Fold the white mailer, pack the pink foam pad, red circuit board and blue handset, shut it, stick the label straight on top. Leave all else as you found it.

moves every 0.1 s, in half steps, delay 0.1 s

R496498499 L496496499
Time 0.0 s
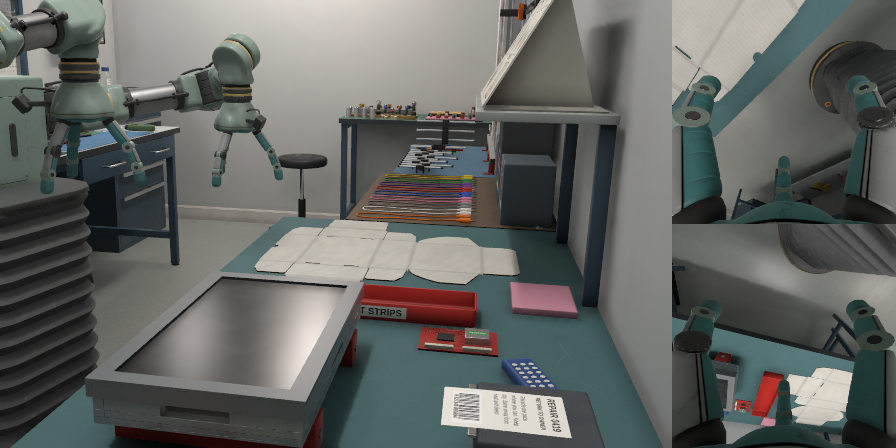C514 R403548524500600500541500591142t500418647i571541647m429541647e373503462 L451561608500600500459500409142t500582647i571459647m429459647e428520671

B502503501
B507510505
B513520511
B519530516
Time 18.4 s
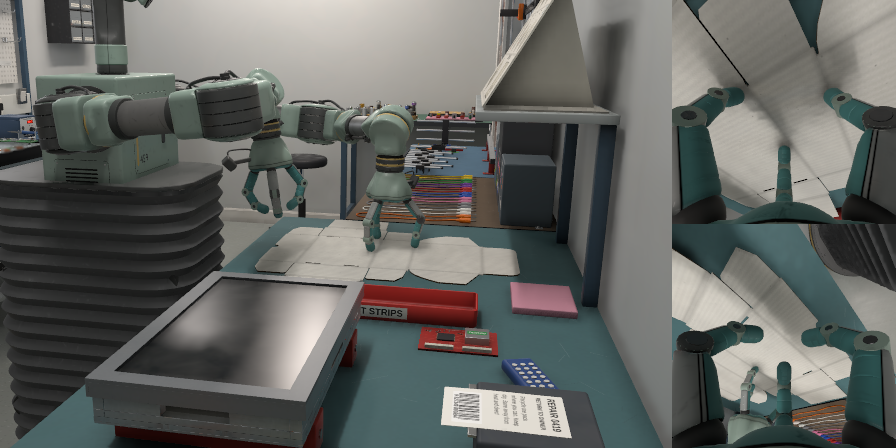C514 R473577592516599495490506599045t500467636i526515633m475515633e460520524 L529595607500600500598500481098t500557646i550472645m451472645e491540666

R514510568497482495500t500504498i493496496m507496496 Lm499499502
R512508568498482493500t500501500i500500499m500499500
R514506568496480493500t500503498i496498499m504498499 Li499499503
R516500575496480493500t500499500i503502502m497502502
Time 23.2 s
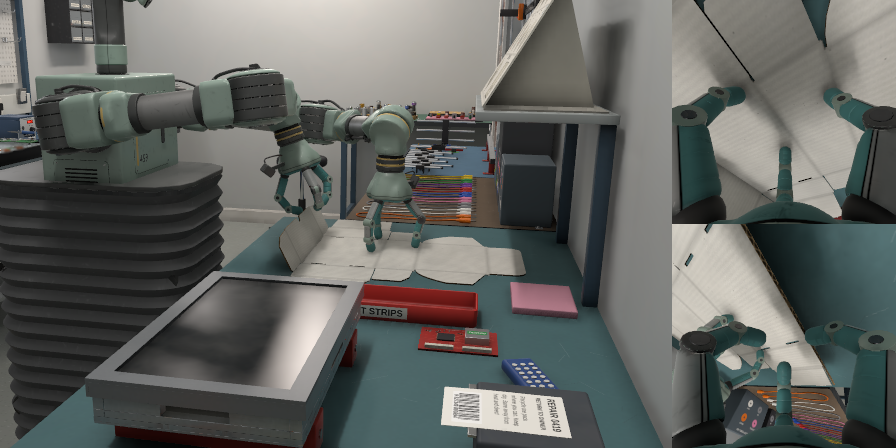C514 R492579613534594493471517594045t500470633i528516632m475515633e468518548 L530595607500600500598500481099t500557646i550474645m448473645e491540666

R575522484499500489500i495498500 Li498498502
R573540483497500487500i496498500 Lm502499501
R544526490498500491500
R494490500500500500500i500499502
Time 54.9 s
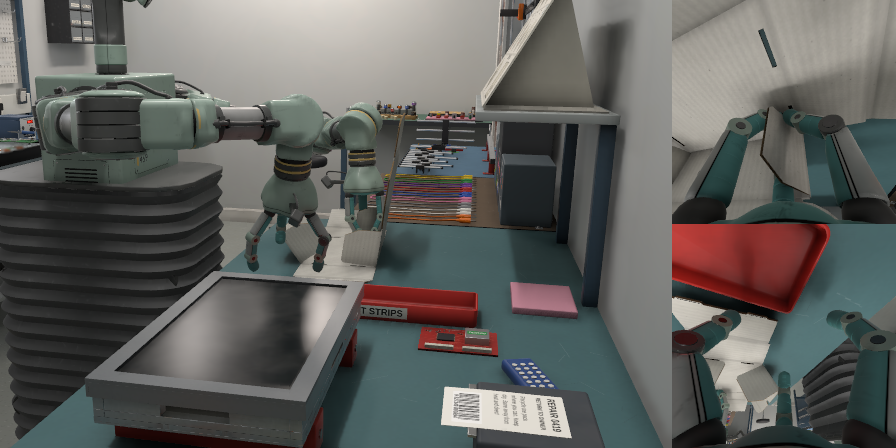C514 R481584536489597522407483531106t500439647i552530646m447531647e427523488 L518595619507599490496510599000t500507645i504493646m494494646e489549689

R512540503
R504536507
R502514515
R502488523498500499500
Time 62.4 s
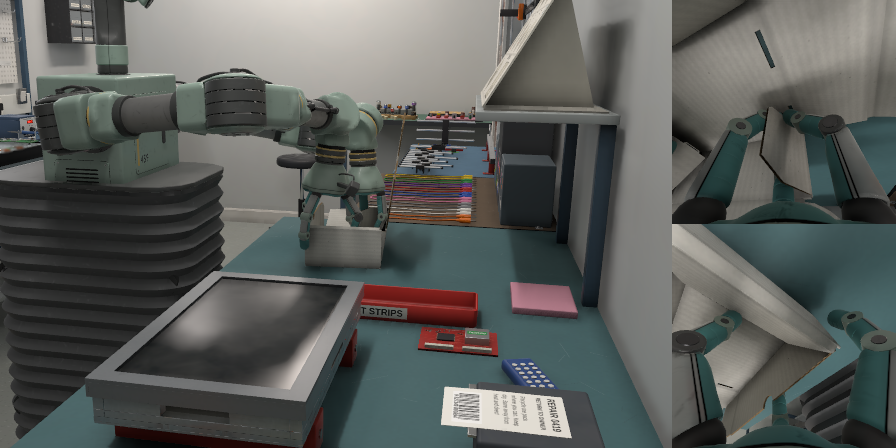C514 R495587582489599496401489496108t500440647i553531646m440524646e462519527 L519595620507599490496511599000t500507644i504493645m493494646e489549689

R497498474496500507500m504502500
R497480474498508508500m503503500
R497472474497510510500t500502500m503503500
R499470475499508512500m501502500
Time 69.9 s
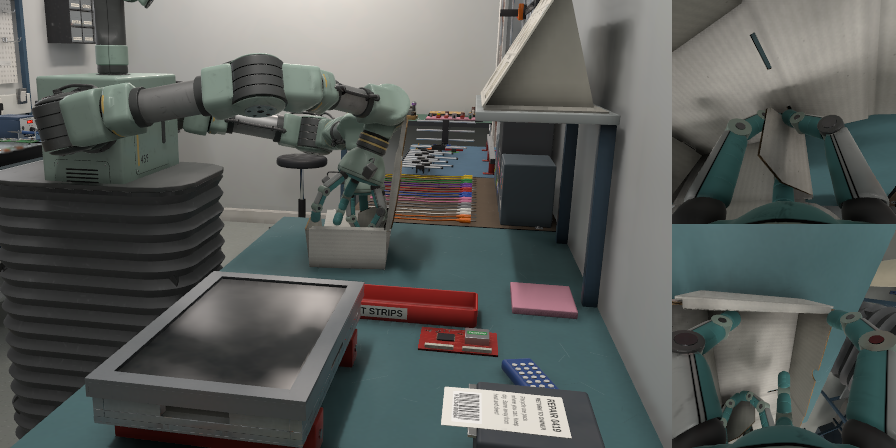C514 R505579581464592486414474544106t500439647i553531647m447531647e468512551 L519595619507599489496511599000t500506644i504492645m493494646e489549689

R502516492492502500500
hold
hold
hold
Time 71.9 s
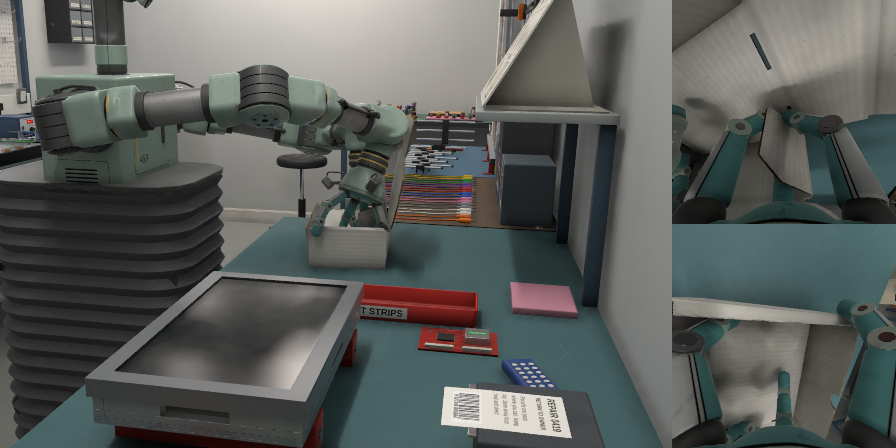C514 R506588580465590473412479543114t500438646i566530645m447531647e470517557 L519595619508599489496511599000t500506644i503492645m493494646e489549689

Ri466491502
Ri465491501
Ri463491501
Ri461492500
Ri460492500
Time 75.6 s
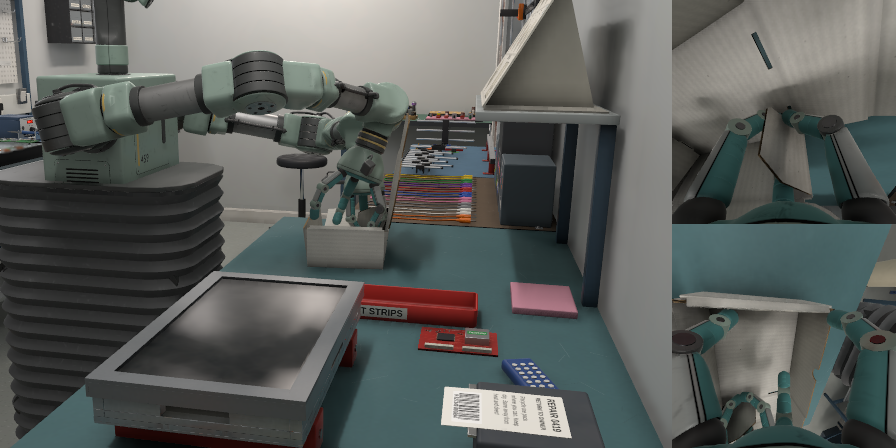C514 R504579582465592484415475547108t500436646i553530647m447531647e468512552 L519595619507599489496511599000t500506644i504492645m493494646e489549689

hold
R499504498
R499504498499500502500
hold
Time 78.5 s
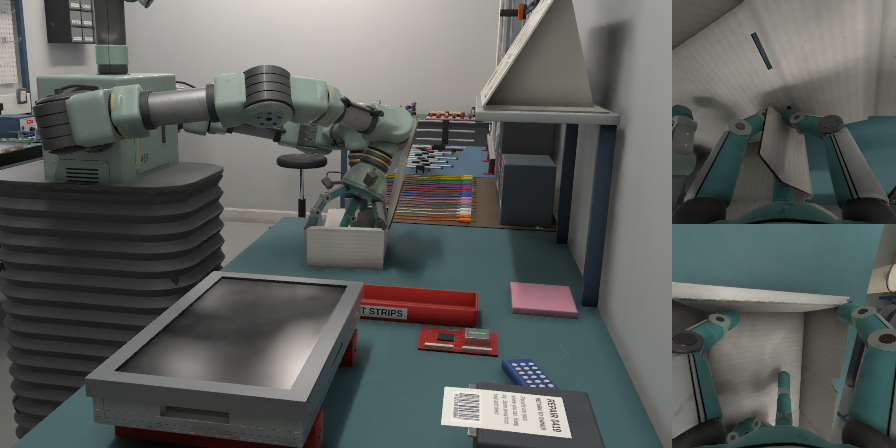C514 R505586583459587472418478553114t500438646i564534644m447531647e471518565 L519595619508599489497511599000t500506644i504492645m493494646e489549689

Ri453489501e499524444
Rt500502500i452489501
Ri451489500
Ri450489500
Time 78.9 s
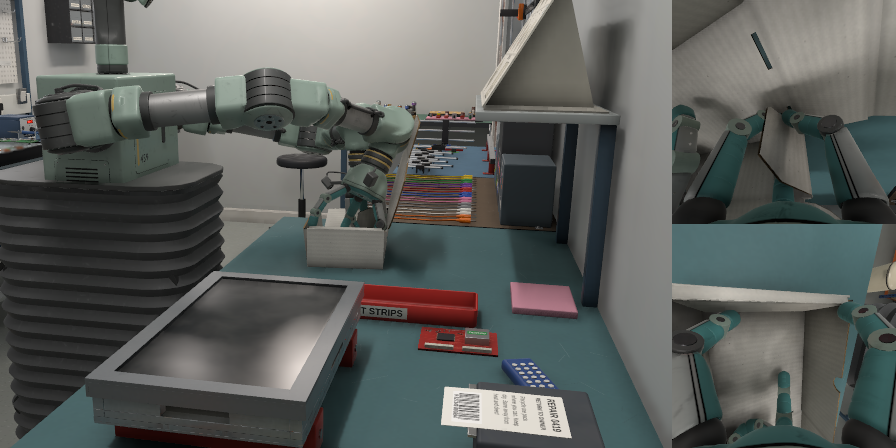C514 R505587583458586471419479554114t500438646i565533644m447531647e471519565 L519595619508599489497511599000t500506644i504492645m493494646e489549689

R495542488t500501500i449489499
R495536488t500501500
R495530488t500501500i448490498
R497524489514498485500i448491498
R499518489i448491497
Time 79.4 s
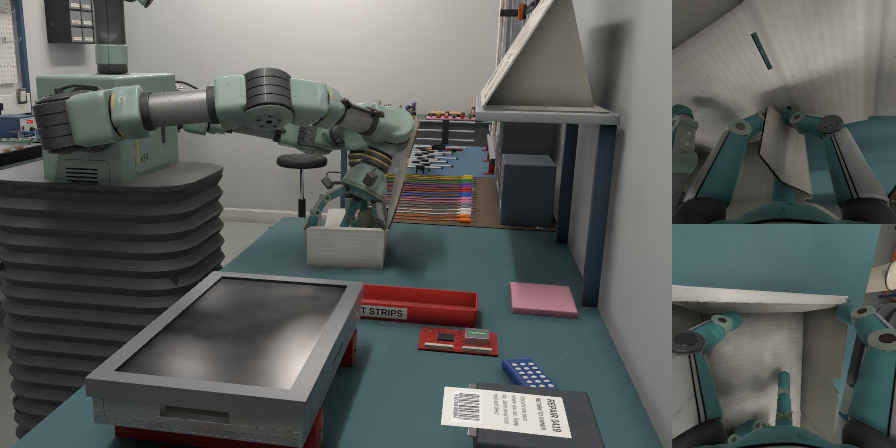C514 R504586583458586471419478554111t500441646i563533644m447531647e471519565 L519595619508599489497511599000t500506644i504492645m493494646e489549689

R500514492512502487500
R500512494
R500510494510504488500
R501508496510506488500t500497500
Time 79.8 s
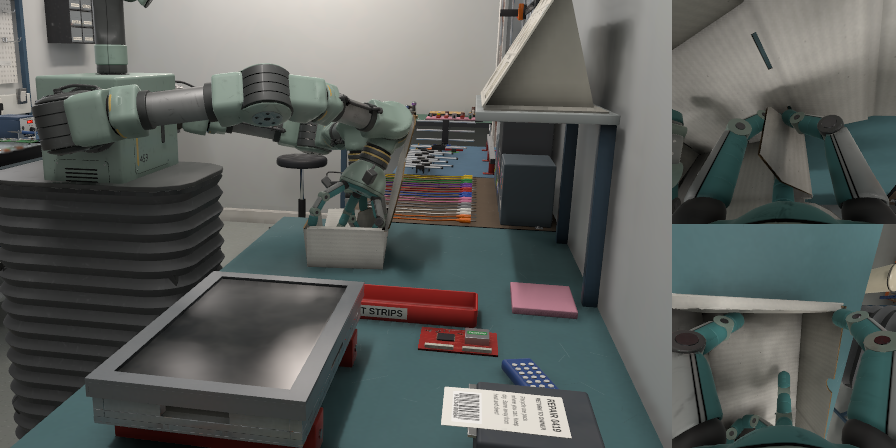C514 R504585582459588474418477552107t500443646i556534646m447531647e470517561 L519595619508599489496511599000t500506644i504492645m493494646e489549689

R503506497i456489495
R503504497507506490500t500496500
R503490497507506491500t500496500i518501503
R501484496505504495500t500495500i535506505
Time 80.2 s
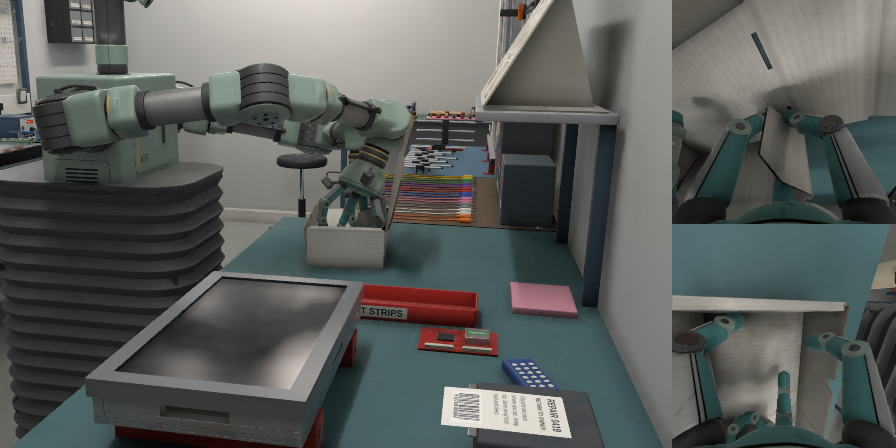C514 R504585582462590477418479553082t500442646i515525642m447531647e470517557 L519595619508599489496511599000t500506644i504492645m493494646e489549689

R501482498505504497500i534506503
R501480496505502497500t500496500i519504499
R501484496t500496500i509502499
R501492496502500499500
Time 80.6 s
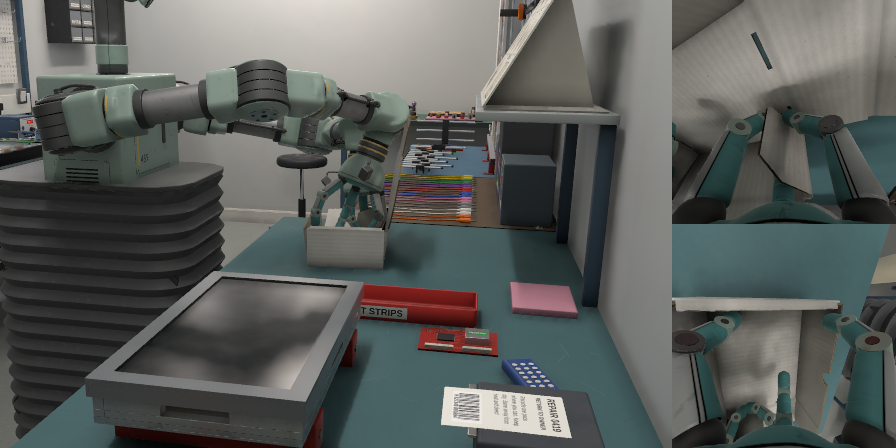C514 R504582582464591481418479553103t500440647i549530647m447531647e469514554 L519595619508599489496511599000t500506644i504492645m493494646e489549689

hold
hold
hold
R499488496508494502500t500492500i504502500m496502500
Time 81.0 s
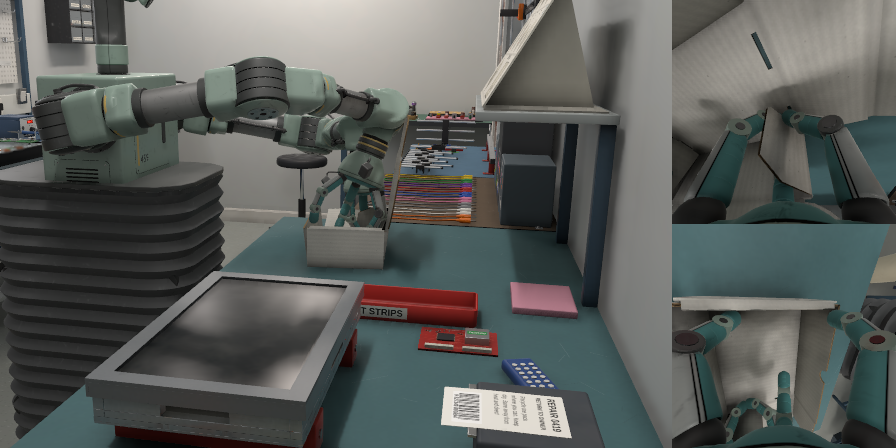C514 R504581582464592482418478553106t500439647i553531647m447531647e469514553 L519595619508599489496511599000t500506644i504492645m493494646e489549689

R498478493512490501500t500491500
R498490493508490502500t500491499
R498510493498494501500
R499516496
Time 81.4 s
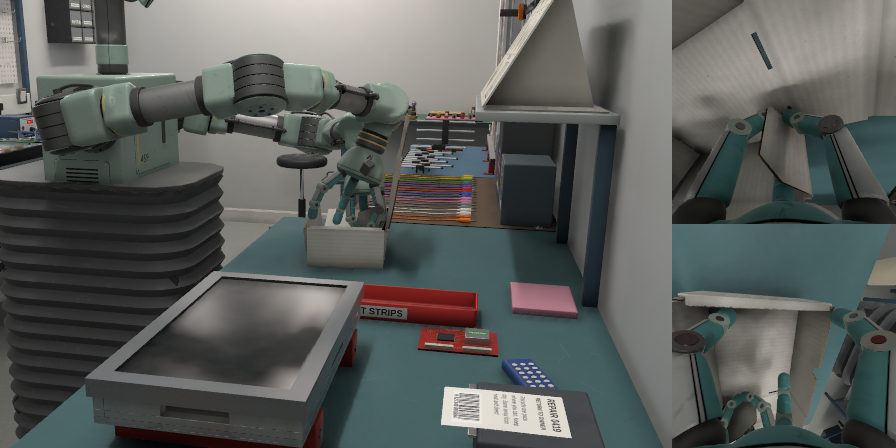C514 R504579582464592485415475547115t500434647i556533647m444532647e468512551 L519595619507599489496511599000t500506644i504492645m493494646e489549689

R501510496t500496499
hold
hold
Rt500497500
R501506498498504501500t500498500
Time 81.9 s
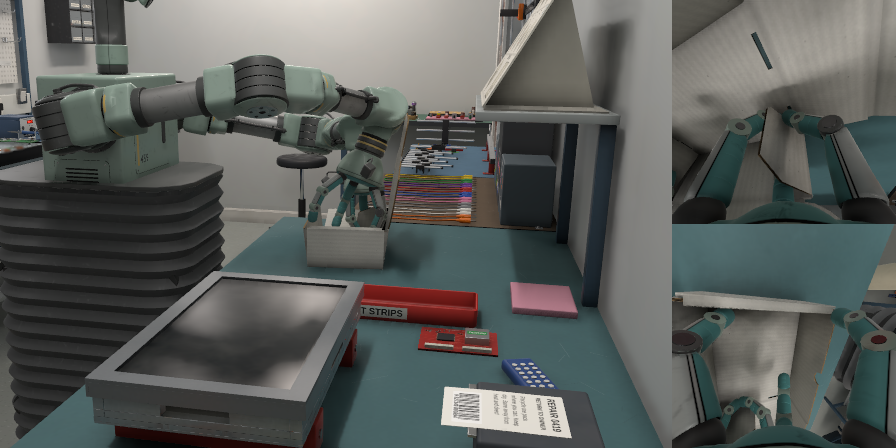C514 R504580582464592482415476547116t500432646i556533647m443533647e469513552 L519595619508599489496511599000t500506644i504492645m493494646e489549689

R502514501494510500500
R503524503492514500500
R502528501492510500500t500499500
R501528498494504500500
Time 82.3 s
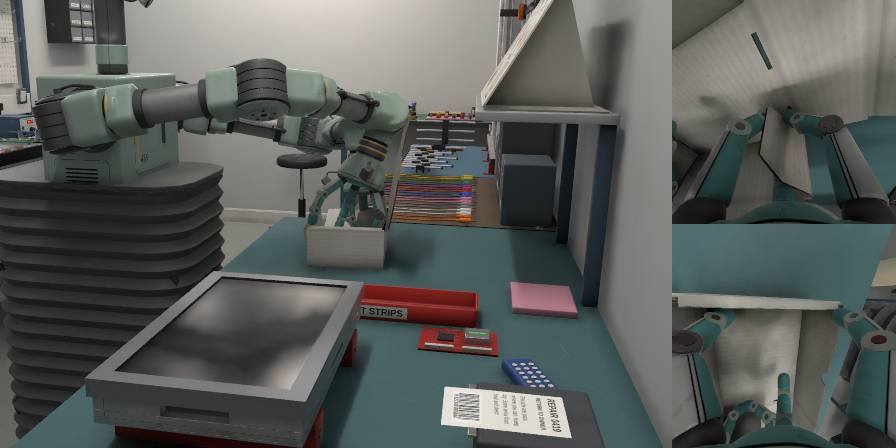C514 R504583583464591480417479552116t500432647i557533647m443533647e469514554 L519595619508599489496511599000t500506644i504492645m493494646e489549689

R499526496496500501500
R499526496495500503500t500499500
R499526496495500503500i501500500
R499520496
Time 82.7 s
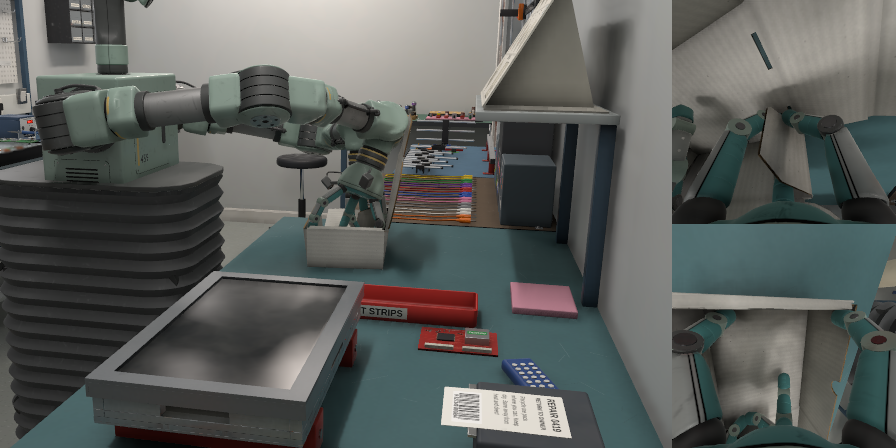C514 R504587583464590477417480553115t500433647i556533647m443533647e470517556 L519595619508599489496511599000t500506644i504492645m493494646e489549689

R499512496
R501506496500500500500t500500499i502499500
hold
hold
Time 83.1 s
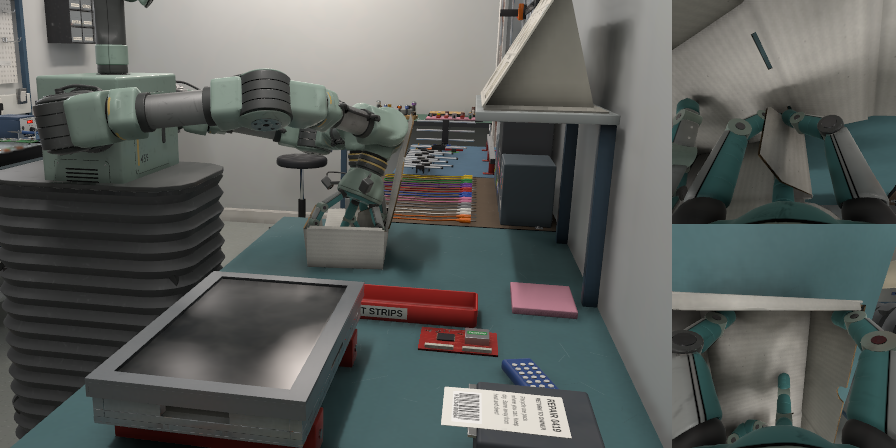C514 R504589582463590476417480553116t500433647i556534647m443533647e470519557 L519595619508599489496511599000t500506644i504492645m493494646e489549689

hold
Ri502498499
hold
Rt500500501
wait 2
R503490497504504499500i502497500
R507482498507508498500
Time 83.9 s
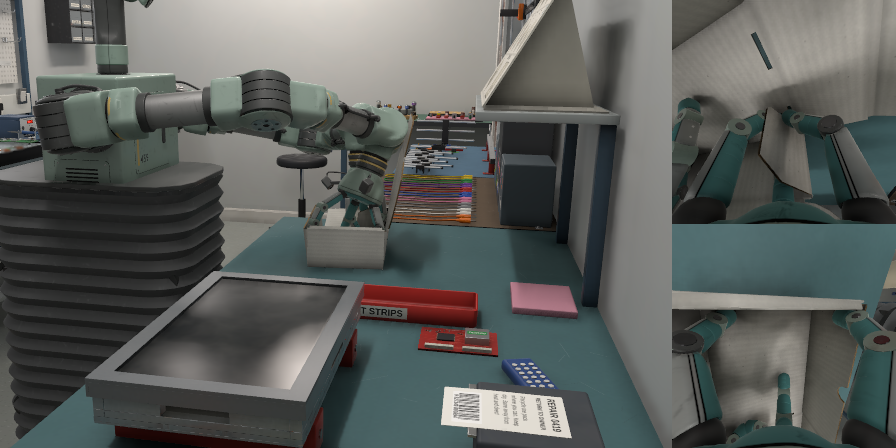C514 R504590583464590476417481553116t500434647i557534646m443533647e470519557 L519595619508599489496511599000t500506644i504492645m493494646e489549689

R509474496509510496500
R509474496509510496500i500498501
R505474497i499500501
R502474499502504499500i499501501
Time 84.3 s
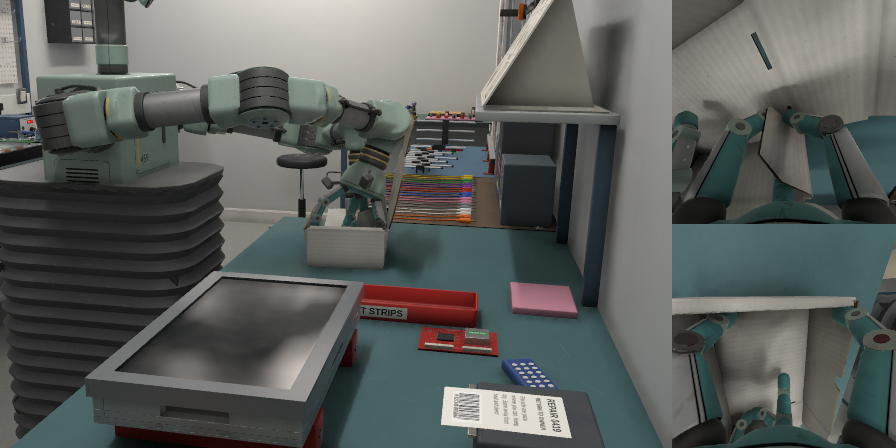C514 R505587583464591482419480556115t500435647i559531646m443533647e470517555 L519595619508599489496511599000t500506644i504492645m493494646e489549689

R501472498502502499500i499502500
R499474496502500499500t500498499
R498482491499494502500
R495492488497488503500
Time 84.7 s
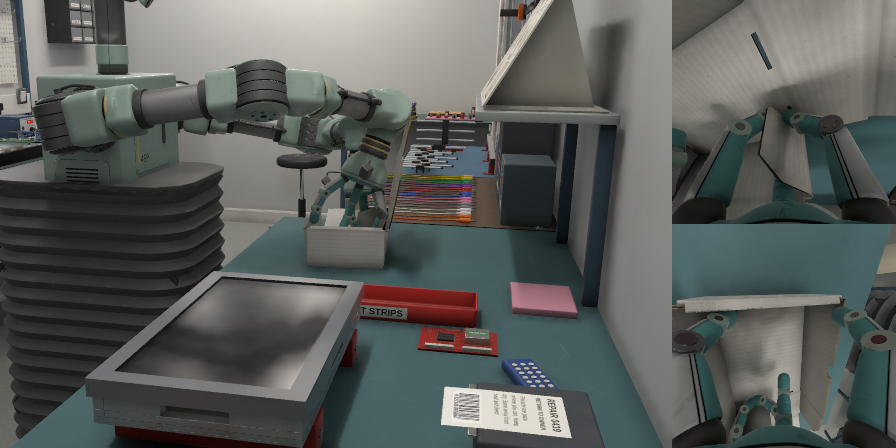C514 R506581583465592485420479557115t500435647i558533647m443533647e469514553 L519595619508599489496511599000t500506644i504492645m493494646e489549689

R496500491497490503500
R498500493t500497500
Rt500496500
hold
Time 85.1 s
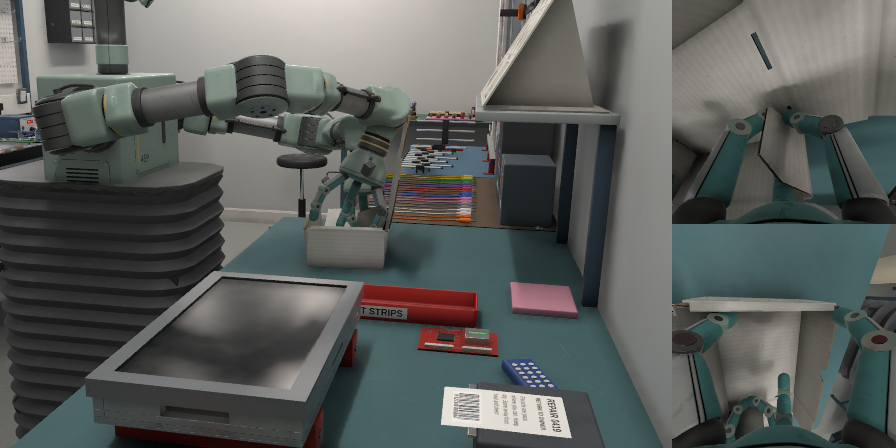C514 R505580582464592482417478552115t500435647i557533647m443533647e469513554 L519595619508599489496511599000t500506644i504492645m493494646e489549689

hold
Rt500496499
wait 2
R502496492t500495499
R505494491498502499500
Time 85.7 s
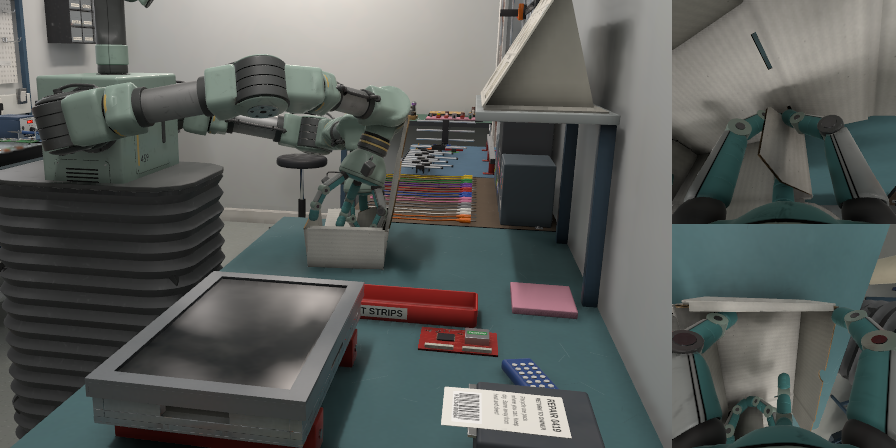C514 R505580582464592482417478552115t500435647i557533647m443533647e469513554 L519595619508599489496511599000t500506644i504492645m493494646e489549689

R505500491496502499500
R503508490494502500500
R503514490492502500500
R503518490492502500500t500494500
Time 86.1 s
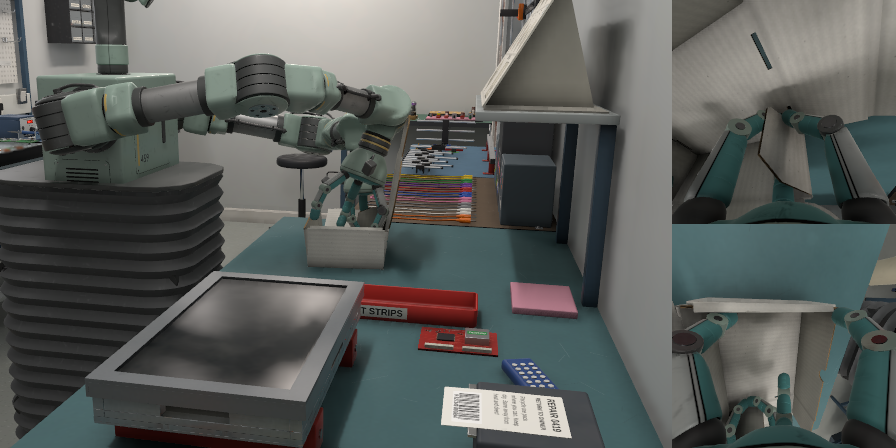C514 R506580581464591481417478551115t500435646i557533647m443533647e469513554 L519595619508599489496511599000t500506644i504492645m493494646e489549689

R501516490
Rt500492500
hold
Rt500491499
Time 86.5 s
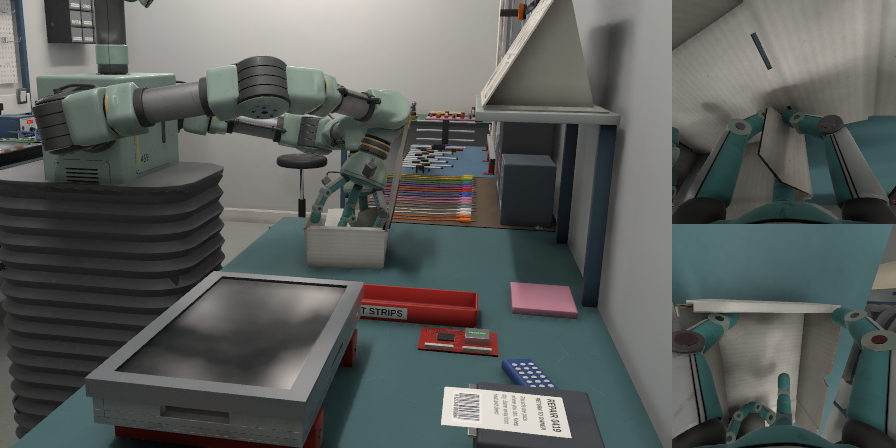C514 R506582581465591478416480551114t500436647i557533647m443533647e469514556 L519595619508599489496511599000t500506644i504492645m493493646e489549689

hold
Rt500491498
hold
Rt500491498
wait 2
R501510490
R501518490
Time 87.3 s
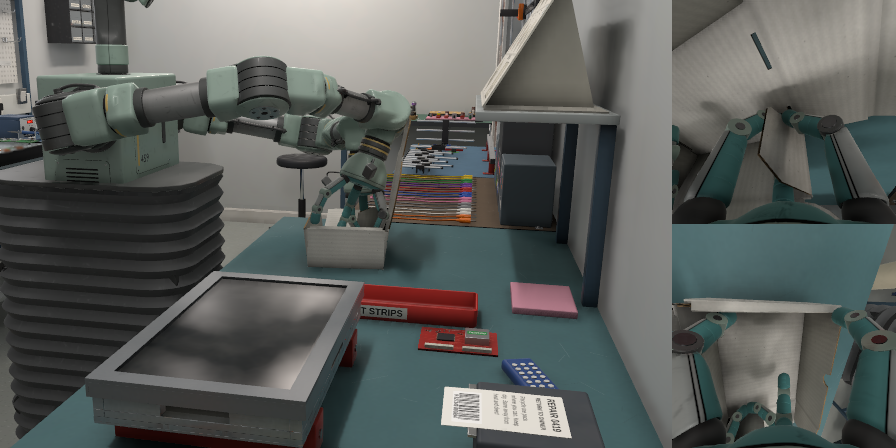C514 R506582581465591478416480551115t500434647i557533647m443533647e469514556 L519595619508599489496511599000t500506644i504492645m493493646e489549689

R501526490498506501500
R501526490498508501500
R501524490
Ri495498501
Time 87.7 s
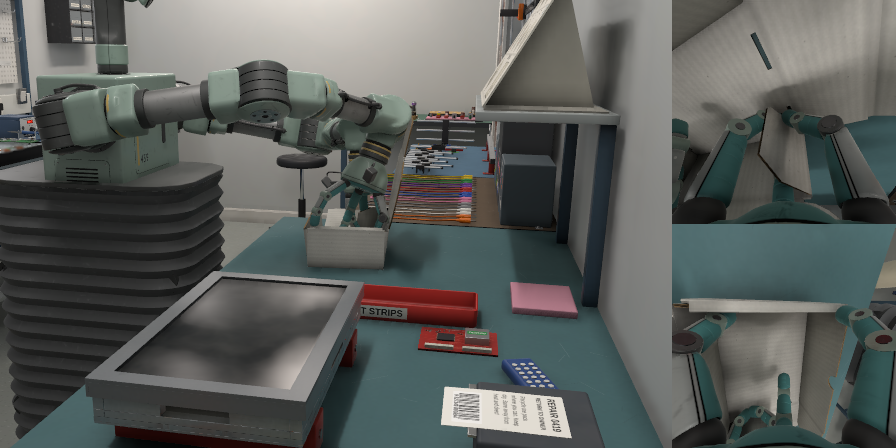C514 R506584582464591478417480552119t500434646i562535645m443533647e470515557 L519595619508599489497511599000t500506644i504492645m493493646e489549689

Ri493497502
Ri492497502
Ri490496503
R499518487t500500501m503498500
R499522487t500506501i486493503m508495501
R499528489t500510501i482491503m513493501
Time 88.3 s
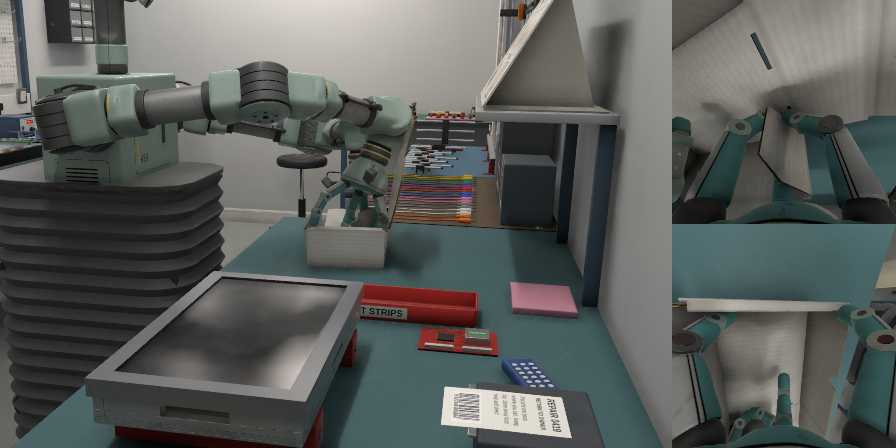C514 R506584582464590477417480553119t500434646i563535645m444532647e470516558 L519595619508599489497511599000t500506644i504492645m493493646e489549689

R497532489m510495501
R498532493503502497500t500503500i485491503m503499500
Rt500498500i487492503m496502500
Rt500495500i488494504m494503500
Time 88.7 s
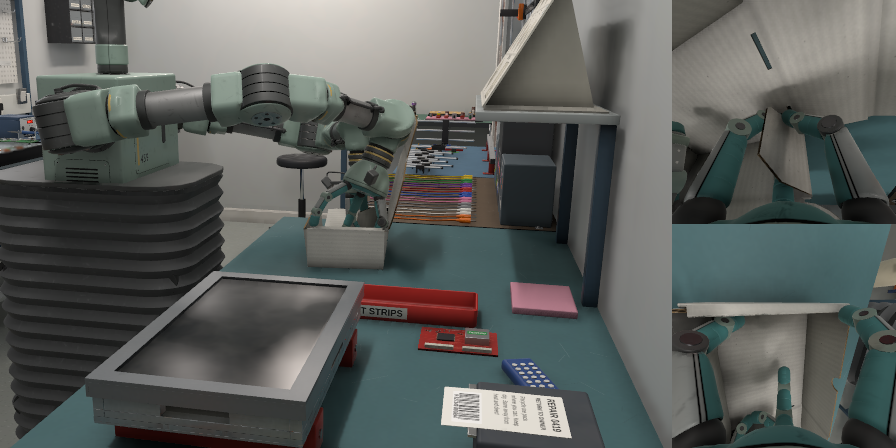C514 R506585581461589476419479554105t500443647i563536644m455526648e470517560 L519595619508599489497511599000t500506644i504492645m493493646e489549689

Rt500494500i489495504m494503500
Ri489495503m495503499
Rt500497499i490493503m496503499
R501520490t500496499m497502499
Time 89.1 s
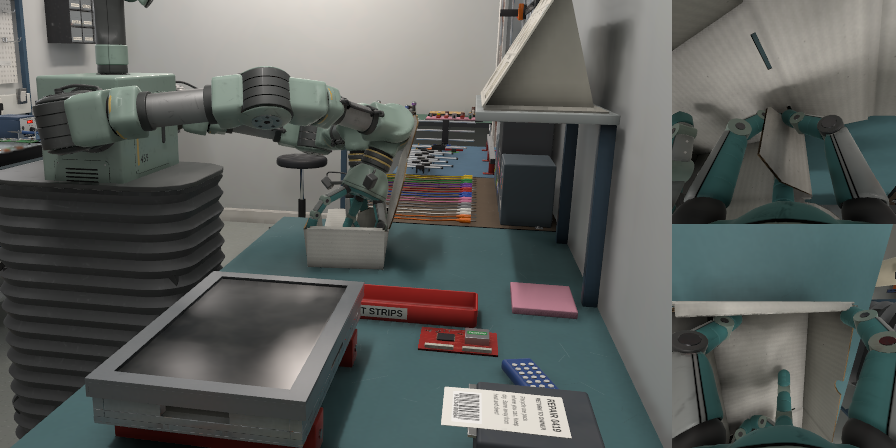C514 R506587581461589477419479555113t500440648i563539644m448530648e470518560 L519595619508599489496511599000t500506644i504492645m493493646e489549689

R500526492i493493503m497501500
R500530492m498501500
Rt500496500
hold
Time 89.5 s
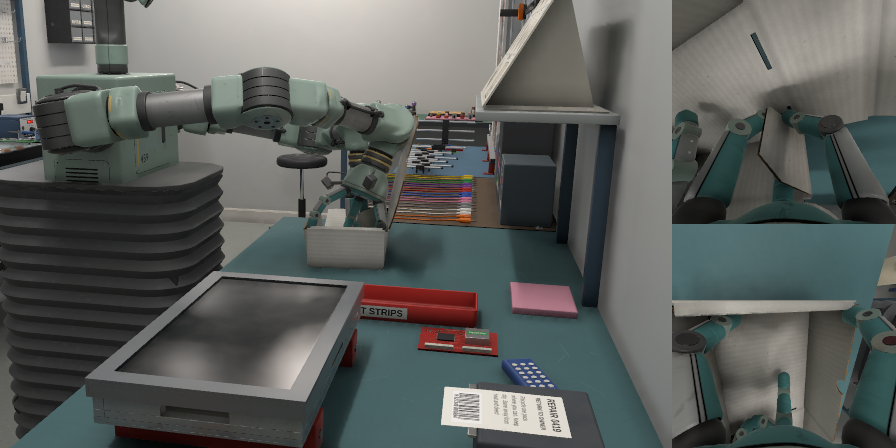C514 R506587582461589477419479555118t500439647i565539643m445532647e470519560 L519595619508599489497511599000t500506644i503492645m493493646e489549689

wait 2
Ri489493504
Rt500498500m501500500
Ri488493504m501499500
Rt500500499i486491504m503498500
Rt500501500i485490505m504497501
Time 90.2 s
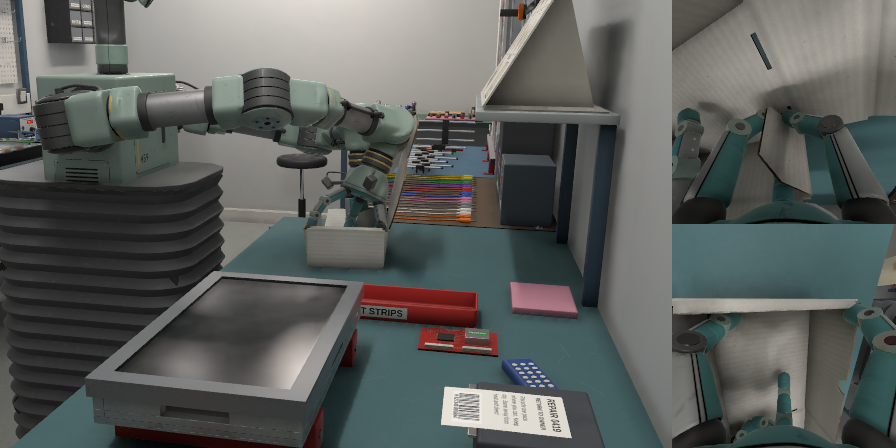C514 R506588582461589476419480555119t500438647i566539643m445532647e471519560 L519595619508599489497511599000t500506644i503492645m493493646e489549689

Ri485491505
Rt500499500i487491505m501500500
R501520488t500497499i488492504m498502499
R501512490506498493500t500496499i489492504m497502499
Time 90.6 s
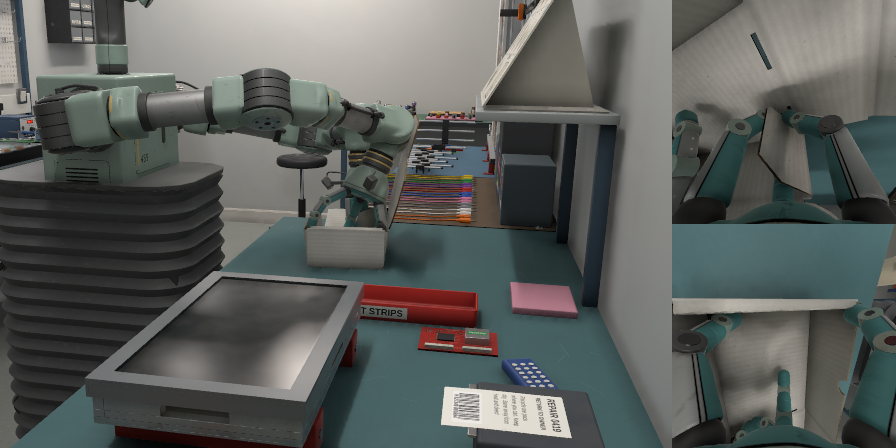C514 R506588582461589476419479555115t500440647i566539643m448530648e471519561 L519595619508599489497511599000t500506644i503492645m493493646e489549689

R501502490504500493500
R503492490504500493500t500496500i490493504m498501500
R504482493t500501500i491492503m502499500
R506476493503500497500
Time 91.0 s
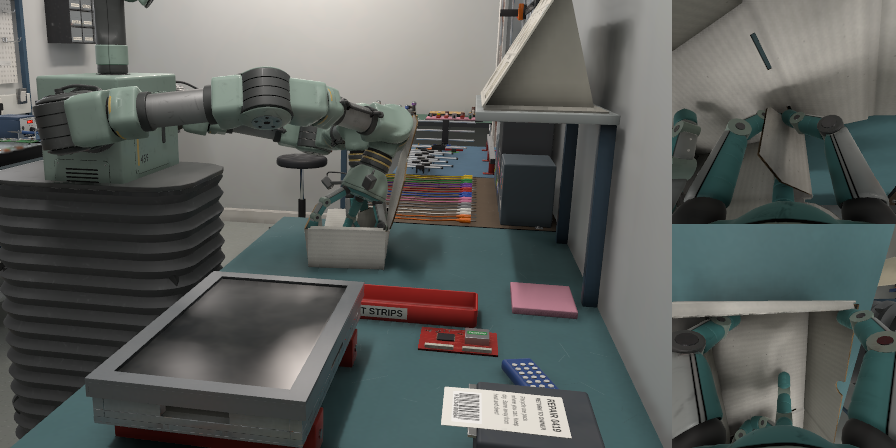C514 R506587581462590477419480555113t500438647i559536646m445532647e470518559 L519595619508599489496511599000t500506644i503492645m493494646e489549689

R506474493t500498500i498497501m498501500
R505476497502500501500t500494500
R505476495500498500500
R503476490500496494500t500494499i502501499m498501499
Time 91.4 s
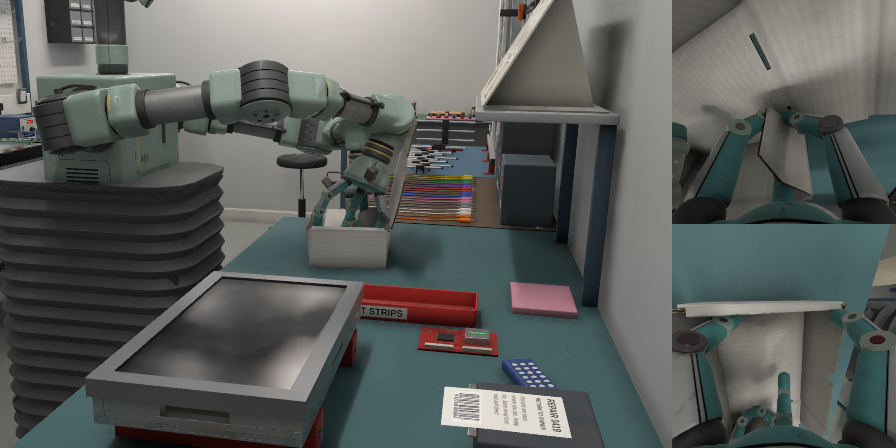C514 R507583581462590478419479554109t500439647i555532647m445532647e470515558 L519595619507599489496511599000t500506644i503492645m493494646e489549689

R502482486497494487500t500494499
R501496488497496487500t500493499i501501500
Rt500491499m499500500
Rt500490498
